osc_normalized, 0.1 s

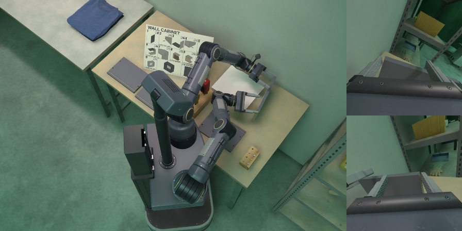R 498 290 161, 97 -22 -10, -24 -94 -24, 81. L 604 423 170, 75 -63 -21, -55 -77 33, 106. Base. Camera 15 -620 1924, 0 45 -89, 99 -9 -4

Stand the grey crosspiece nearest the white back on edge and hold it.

[-0.015, 0.011, -0.005, -0.015, -0.023, 0.005, -0.45, -0.015, 0.009, -0.002, -0.019, -0.022, 0.003, -0.89, 0.000, 0.000, 0.000]
